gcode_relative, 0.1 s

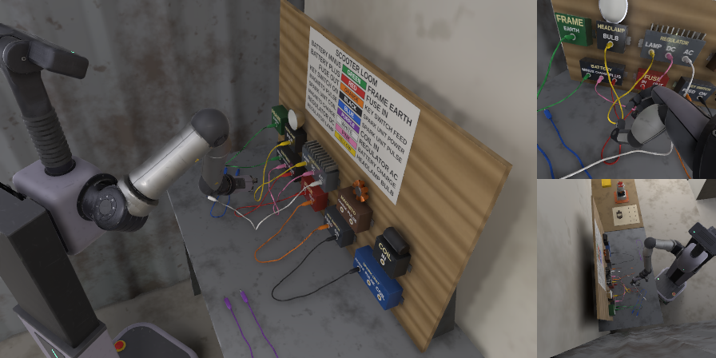R 510 -184 137, 51 40 -77, 66 -75 5, 12, tips 14 22 90, 14 57 91, 5 36 62, -8 34 56. Base. Camera -340 -833 1062, 64 41 -65, 54 -84 0

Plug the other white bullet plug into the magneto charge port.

G91 G1 X-1.1 Y14.3 Z-11.2 A-0.5 B0.3 C6.2 S12.2
